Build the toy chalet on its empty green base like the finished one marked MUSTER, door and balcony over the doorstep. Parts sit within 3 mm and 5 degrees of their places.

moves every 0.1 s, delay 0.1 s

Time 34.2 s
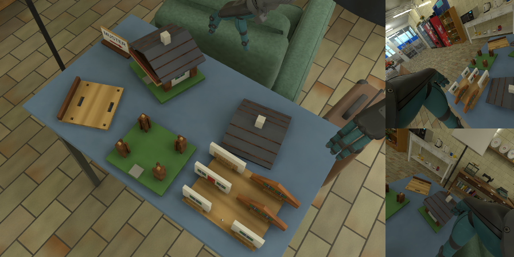C560 R524670426498600494417502556096t515488623i521606624m504606625r487607622e529596500 L588660341492600503588506548096t515512623i521394624m504394625r487393622e688664350

hold
B504500500
B515500500
B530500501
B544500501
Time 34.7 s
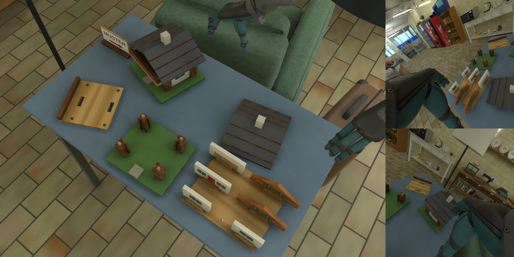C560 R522670422499600494417502556096t515488623i521606624m504606625r487607622e525596495 L585660337492600503588506548096t515512623i521394624m504394625r487393622e685664346

B554499501
B561499501
B563500502
B561500502
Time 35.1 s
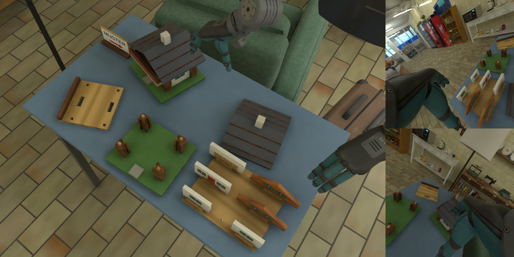C560 R507670402498600494417502556096t515488623i521606624m504606625r487607622e511596475 L571660316492600503588506548096t515512623i521394624m504394625r487393622e671664326

B554499501
B544499501
B531500501
B516500500
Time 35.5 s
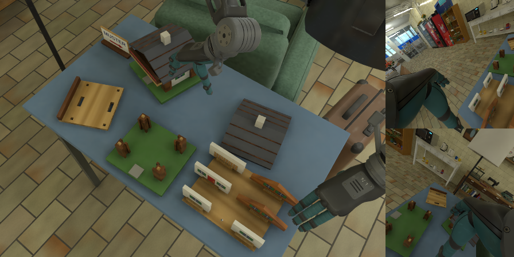C560 R495669385498600494417502556096t515488623i521606624m504606625r487607622e499596459 L559659300492600502587506548096t515512623i521394624m504394625r487393622e660664311

hold
hold
hold
hold
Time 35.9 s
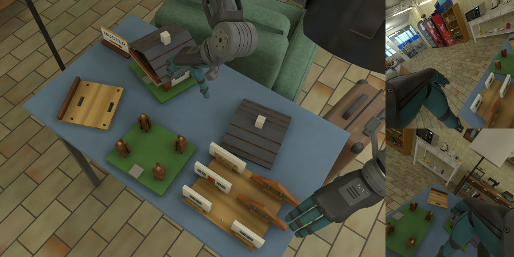C560 R495670385499600494417502556096t515488623i521606624m504606625r487607622e499596459 L559660300492600503587506548096t515512623i521394624m504394625r487393622e659664310

hold
hold
hold
hold
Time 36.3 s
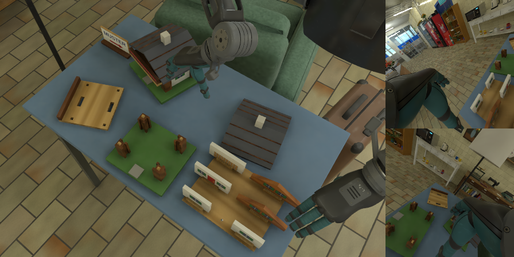C560 R495670385499600494417502556096t515488623i521606624m504606625r487607622e499596459 L559660300492600503587506548096t515512623i521394624m504394625r487393622e660664310

hold
R500500500499501499500
R500501501498502498500
R500502502496504496500e500499507
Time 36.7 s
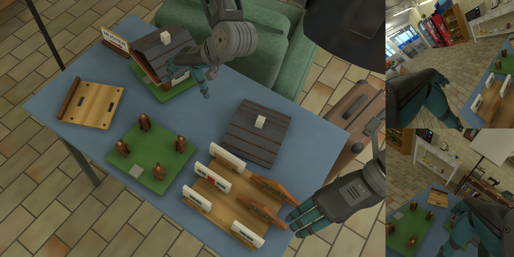C560 R495670385500600493418504557096t515488623i521606624m504606625r487607622e498596460 L559660300492600503587506548096t515512623i521394624m504394625r487393622e659664310

R501503503494506494500e501498511
R502503503492508491500e501499515
R502503503490510489500e500501518
R503502501487512487500e500502522
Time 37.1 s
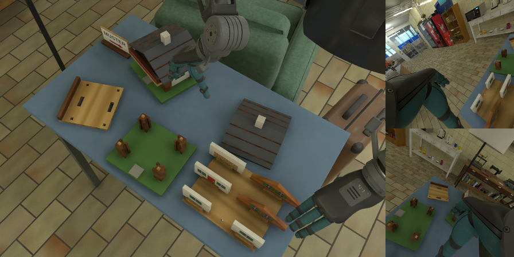C560 R496671386510598481426520564096t515488623i521606624m504606625r487607622e499596465 L559660300492600503587506548096t515512623i521394624m504394625r487393622e659663310

R505501499485515485500e500504525
R506500498483518482500e501505528
R507497495480520479500e501507530
R507492491478522477500e501510532
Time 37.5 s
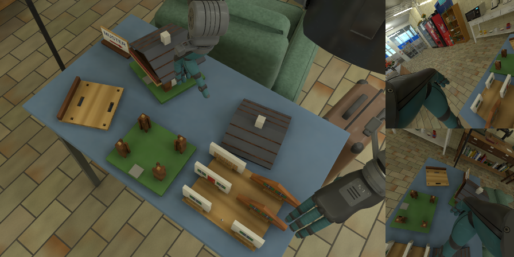C560 R499670384525585454452552571096t515488623i521606624m504606625r487607622e499598476 L559660300492600503587506548096t515512623i521394624m504394625r487393622e659664310

R507488487476524475500e500514533
R505482484475526473500e500518533
R503475481473528470500e500521533
R498469479472530467500e500526532
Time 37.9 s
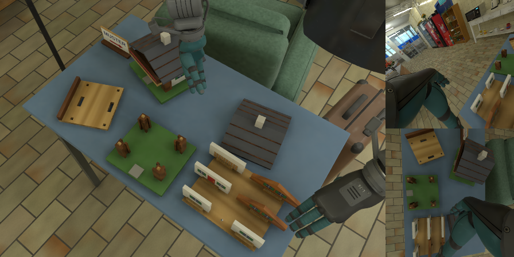C560 R501662376526551418504585553096t515488623i521606624m504606625r487607622e499605490 L559660300492600503587506548096t515512623i521394624m504394625r487393622e660664310

R493463478472532463500e499530529
R486459479473532460500e498534526
R479457482473532457500e498536522
R472458485475532454500e497538518
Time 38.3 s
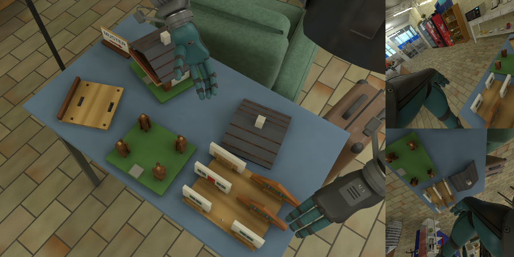C560 R494643366497505400565576502096t515488623i521606624m504606625r487607622e499617501 L559660300492600503587506548096t515512623i521394624m504394625r487393622e659664310

R466463488477531451500e495542512
R462470490479529449500e494541506
R461481490481526447500
R463493489485523445500
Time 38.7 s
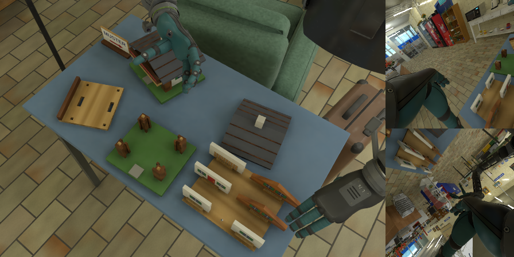C560 R480631363458493410589518457096t515488623i521606624m504606625r487607622e498630504 L559660300492600503587506548096t515512623i521394624m504394625r487393622e659664310

R469506486489520444500
R476517483493517444500
R485524479496513446500
R493529476500509448500
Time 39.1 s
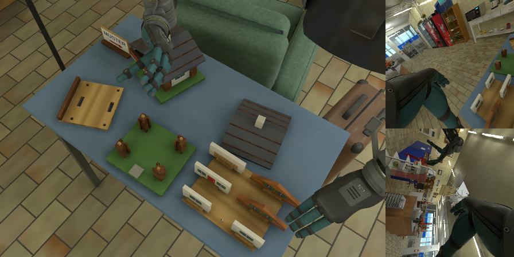C560 R466637357441529425552442437096t515488623i521606624m504606625r487607622e493648497 L559660300492600503587506548096t515512623i521394624m504394625r487393622e659664310

R499532473502506450500
R505530472503504453500
R511529472504502456500e492512471
R516527472505501459500e492503471
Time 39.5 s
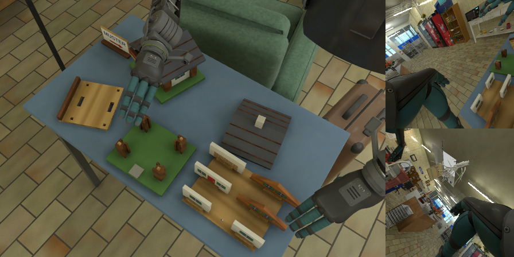C560 R469652346470564430499426433096t515488623i521606624m504606625r487607622e489655485 L559660300492600502587506548096t515512623i521394624m504394625r487393622e659663310

R520524472507501462500e492497470
R524522474508501465500e493496469
R527518476509501468500e495496472
R528516479510501471500e496494472
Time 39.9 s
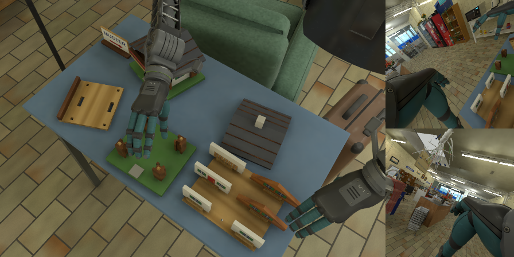C560 R480662335507578437463444426096t515488623i521606624m504606625r487607622e486654472 L559660300492600503587506548096t515512623i521394624m504394625r487393622e659664310

R528513482511500474500e496489475
R526512485511500478500e497489477
R524509488511501481500e498488479
R522508490510501483500e499488481
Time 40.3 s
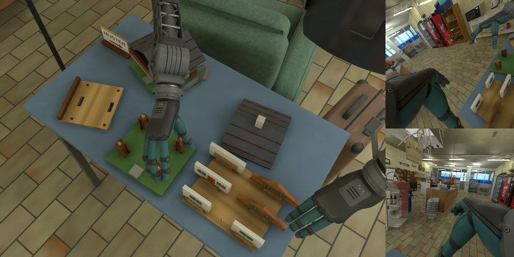C560 R492667329533579449447471420096t515488623i521606624m504606625r487607622e484649463 L559659300492600502587506548096t515512623i521394624m504394625r487393622e659663310

R519506492510502485500e499488485
R516505494509502488500e500491485
R514503496508501490500e500491489
R511503497506501492500e500491492
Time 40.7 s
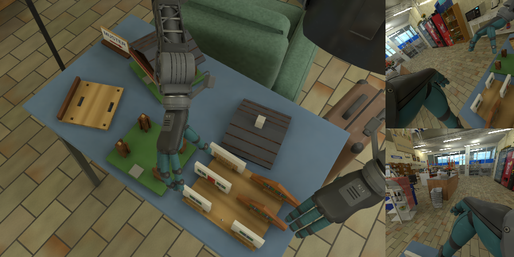C560 R499669326548578458442492419096t515488623i521606624m504606625r487607622e484645456 L559659300492600502587506548096t515512623i521394624m504394625r487393622e659663310

R508503498505501495500e500493494
R506501499503501497500
R503500499502500498500
hold
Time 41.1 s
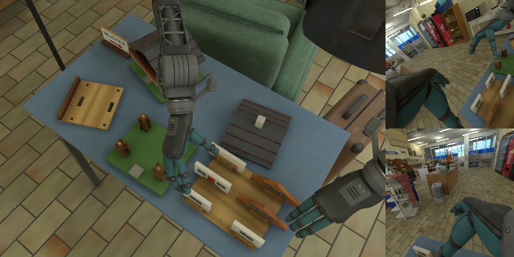C560 R502670326551577461441499419096t515488623i521606624m504606625r487607622e484643455 L559660300492600503587506548096t515512623i521394624m504394625r487393622e659664310

R500500500
hold
hold
R500506500t500507501i500494501m500493500r500493500
R500514500t500512501i500488501m500488500r500488500
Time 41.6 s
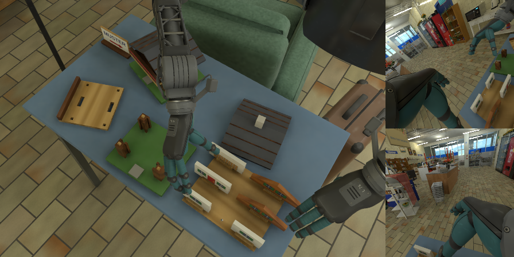C560 R502670326552577462441500419096t515489623i521604625m504605625r488605622e484644454 L559660300492600503587506548096t515512623i521394624m504394625r487393622e659664310

R500526500t500513501i500486501m500488500r500488500
R500535500t500513500i500488500m500488500r500488500
R500545500t500512500i500489500m500488500r500488500
R500550500t500513500i500489500m500488500r500488500e501513501
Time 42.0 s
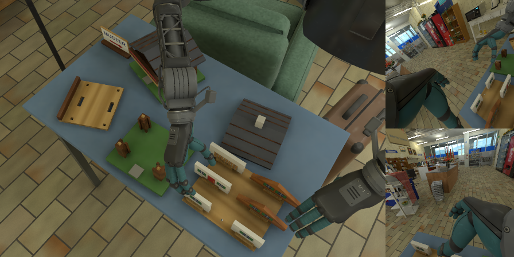C560 R502681326552577462441500419071t515504624i521589626m504591625r488591622e484647455 L559660300492600503587506548096t515512623i521394624m504394625r487393622e659664310

R500552500t500513500i500489500m500488500r500488500
R500549500t500511500i500488500m500488500r500488500
R500543500t500501500i500497500m500496500r500494500
R500534500t500508499i500495499m500497499r500494500
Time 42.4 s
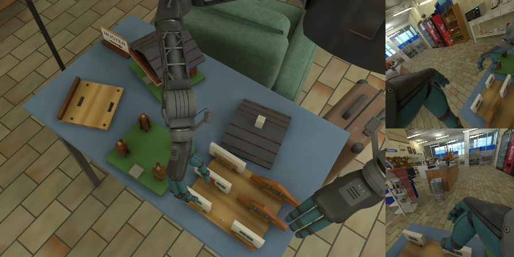C560 R502704326552577462441500419042t515518624i521575626m504575625r488575622e485655454 L559660300492600503587506548096t515512623i521394624m504394625r487393622e659664310

R500524500t500502500i500497500m500496500
R500516500t500503500i500496500
R500507500t500505500i500497500m500498500
Rt502520495i500489497m500495498
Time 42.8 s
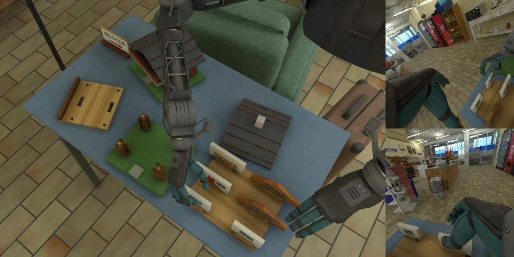C560 R502712326552577462441500419035t515521624i521571625m504572625r488572622e486658453 L559660300492600503587506548096t515512623i521394624m504394625r487393622e659664310

Rt500506499i500496499m500498499
Rt500496501i500502501m500500501
R500500500t499496503i500500502m500498502r500495500
R499505501t499499502i500498501m500497501
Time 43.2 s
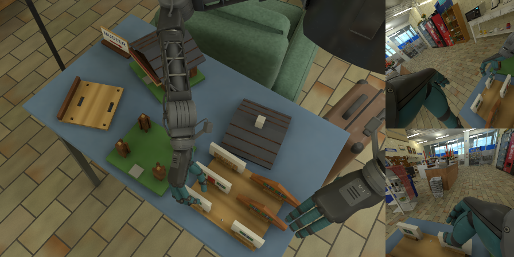C560 R502712326552577462441500419029t515526624i521569625m504571625r488571622e486658453 L559660300492600503587506548096t515512623i521394624m504394625r487393622e659664310

R499511502500501500500t500504500i500495500m500495500r500495500
R499517502t500506500i500494500m500494500r500495500
R499519501i500495500m500494500r500495500
R499519500500500499500t500505500i500494500m500494500r500495500e502505496
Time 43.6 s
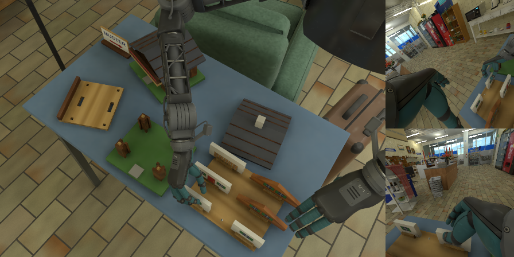C560 R502718326552577462440500420015t515532625i521562626m504564626r488564622e486661453 L559660300492600503587506548096t515512623i521394624m504394625r487393622e659664310

R500516500t500505500i500494500m500494500r500495500e501502496
R500513500t500505500i500494500m500494500r500495500e501503497
R500509500t500500499i500499500m500494500r500495500
R500505500t500504499i500497499m500499499r500492500
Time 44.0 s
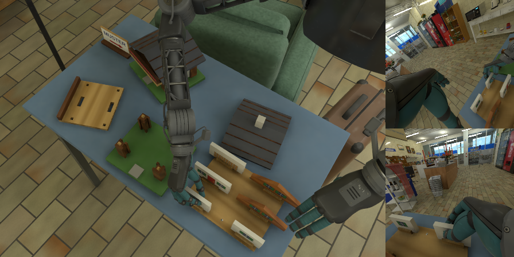C560 R502723326552576462440500420009t515534625i521558626m504558626r488558622e487662451 L559660300492600503587506548096t515512623i521394624m504394625r487393622e659664310

Rt500507498i500496499
Ri500496499r500499499
Rr500497499
Rm500499500
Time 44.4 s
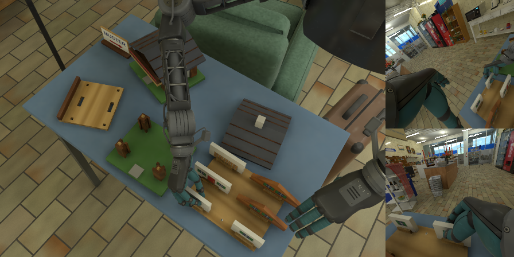C560 R502724326552576462441500420009t516534625i521557626m504558625r487557622e487662451 L559660300492600503587506548096t515512623i521394624m504394625r487393622e659664310

Rr500498499
R500499500r501497499
R501494501
R500486501500501500500
R498475502500505500500
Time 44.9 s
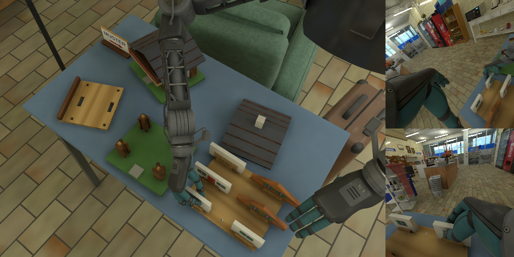C560 R502722327552576462440500420009t515534625i521557626m504558626r487557623e487661452 L559660300492600503587506548096t515512623i521394624m504394625r487393622e659664310

R495469506500510500500
R489469513499515499500
R483473519499518499500
R479477523499519499500
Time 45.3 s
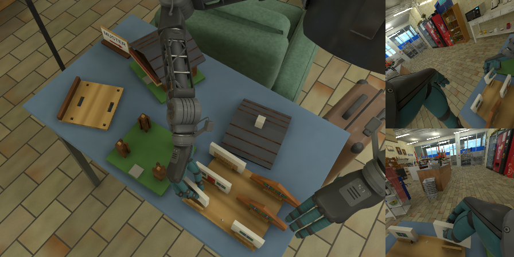C560 R498710330546576453428500430009t516534625i521557626m504558625r488555623e486659461 L559660300492600503587506548096t515512623i521394624m504394625r487393622e659664310

R477480525499520499500
R476484526499520499500e500492526
R475487527499520499500
R474490527499519500500
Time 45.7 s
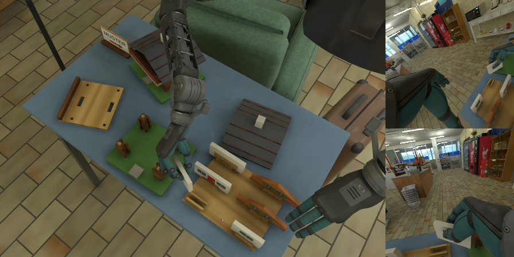C560 R488702340531575441411500454009t516534625i521557626m504558625r488555623e486657471 L559660300492600503587506548096t515512623i521394624m504394625r487393622e659664310

R473492528499519500500
R473492528499520500500
R473494528499520499500
R473496528499520499500
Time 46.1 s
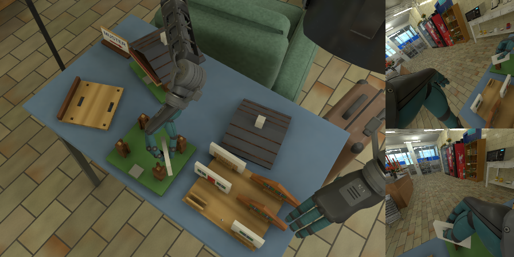C560 R476699352513574434402500481009t516534625i521557626m504558625r488555623e487655480 L559660300492600503587506548096t515512623i521394624m504394625r487393622e659664310

R473497528499520500500
R474498527499520500500
R475499526499519500500
R475501526499519500500
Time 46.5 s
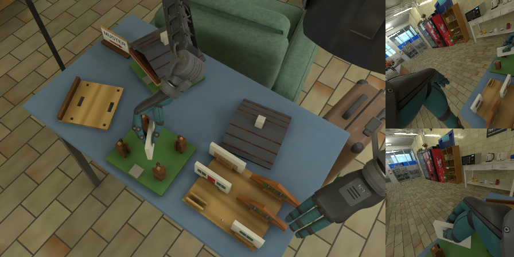C560 R465698363494572431400500509009t516534625i521557626m504558625r488555623e488654485 L559660300492600503587506548096t515512623i521394624m504394625r487393622e659664310

R476502525499520501500
R478503522500520501500e499498499
R480505519500519500500
R485505514499516500500
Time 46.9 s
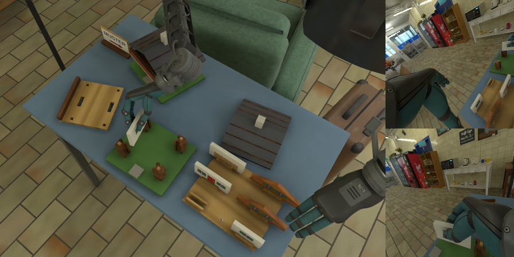C560 R455698374474571435407500536009t516534625i521557626m504558625r488555623e489653485 L559660300492600503587506548096t515512623i521394624m504394625r487393622e659664310

R491507510499513500500
R495506505500509501500
R498505502500506501500
R499503501500503500500
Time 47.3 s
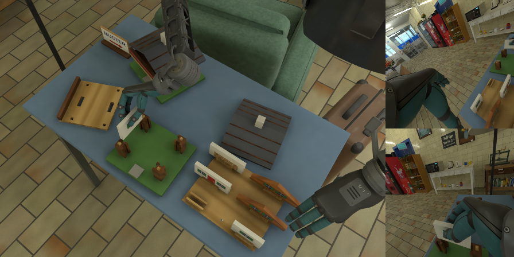C560 R450701378463571439414500551009t516534625i521557626m504558625r488555623e488655483 L559660300492600503587506548096t515512623i521394624m504394625r487393622e659664310

hold
R500500500
hold
hold
R501501500501499502500
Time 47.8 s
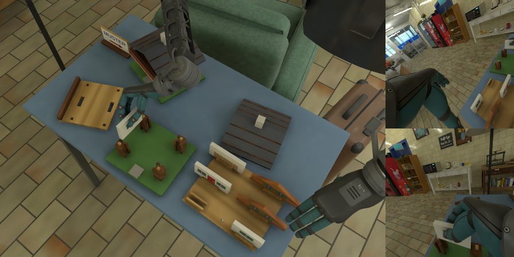C560 R450701378463571440415500553009t516534625i521557626m504558625r488555623e488655482 L559660300492600503587506548096t515512623i521394624m504394625r487393622e659664310

R502503501502498503500
R502505501
R500505500
R500506500500500501500
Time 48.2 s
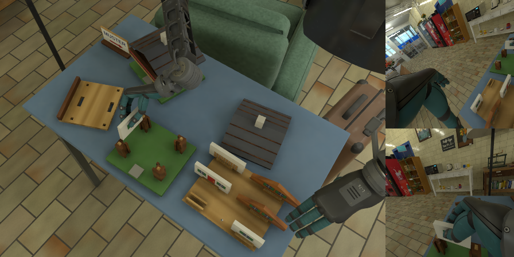C560 R451703378462571441414497551009t516534625i521557626m504558625r488555623e488656482 L559660300492600503587506548096t515512623i521394624m504394625r487393622e659664310

R500506500
R501505501
R500503501
R500502501
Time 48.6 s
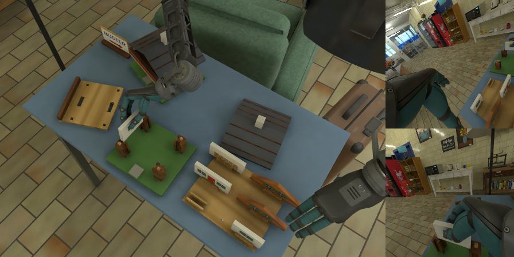C560 R451705378461570441414496551009t516534625i521557626m504558625r488555623e488657482 L559660300492600503587506548096t515512623i521394624m504394625r487393622e659664310

R500502501
R501502501501500499500
R500503500
R499503498502500498500
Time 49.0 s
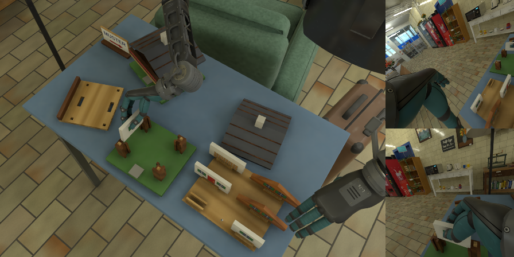C560 R451706378462571441414496551009t516534625i521557626m504558625r488555623e488657482 L559660300492600503587506548096t515512623i521394624m504394625r487393622e659664310

R499504498503500498500
hold
hold
R500500500
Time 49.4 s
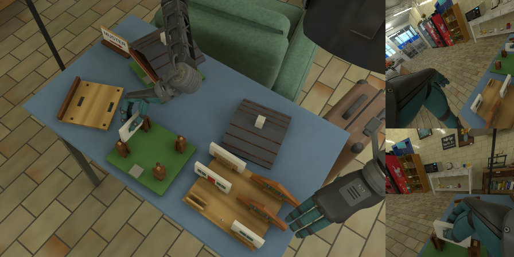C560 R451707378463573443414496551009t516534625i521557626m504558625r488555622e488657481 L559660300492600503587506548096t515512623i521394624m504394625r487393622e659664310

hold
R500501499501500500500
R499505498503500499500
R499510498505500497500
R499515498504500498500
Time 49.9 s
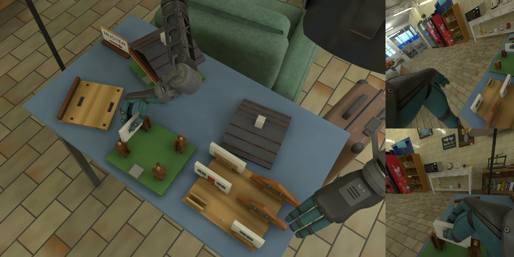C560 R451709378464575445414496551009t516534625i521557626m504558625r488555622e488658479 L559660300492600503587506548096t515512623i521394624m504394625r487393622e659664310

R499517499503500499500
R500519500
R500518500
R500516500
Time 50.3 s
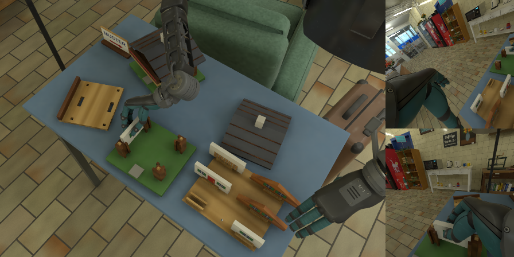C560 R451716377465578448414496551009t516534625i521557626m504558625r488555622e488661477 L559660300492600503587506548096t515512623i521394624m504394625r487393622e659664310

R500513500
R500508500
R500505500
hold
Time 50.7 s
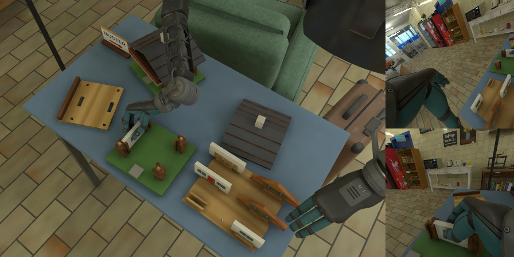C560 R450721377465578448414496551009t516534625i521557626m504558625r488555622e488662476 L559660300492600503587506548096t515512623i521394624m504394625r487393622e659664310

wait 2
Rt499503499i500498499r500499499
R500499500t499500500i500499500r500499500
R500498500t500498500i500502500m500502500r500502500
R500497500t500496500i500504500m500505500r500505500
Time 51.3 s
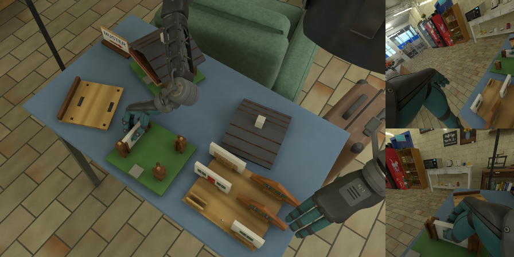C560 R450721377465578448414496551010t515532625i521558626m504558625r488556623e488662477 L559660300492600503587506548096t515512623i521394624m504394625r487393622e659664310

R500492500t500490499i500513499m500511500r500513500e499495502
R500486499t500489499i500514499m500512500r500516499e498491502
R502478497500499500500t500492499i500510499r500512499
R506473494500497499500t500497500
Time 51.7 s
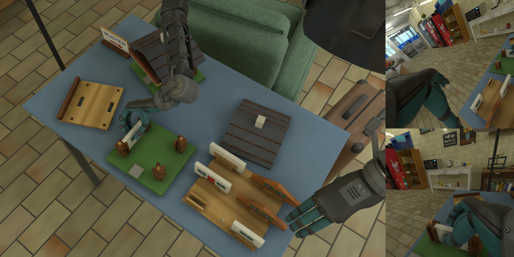C560 R451715377465578448414496550033t515522624i521571625m504570625r488571622e488659477 L559660300492600503587506548096t515512623i521394624m504394625r487393622e659664310

R515473486501492499500r500501500
R525476478501487499500i500499500
R533482471501483499500
R537487468501482499500
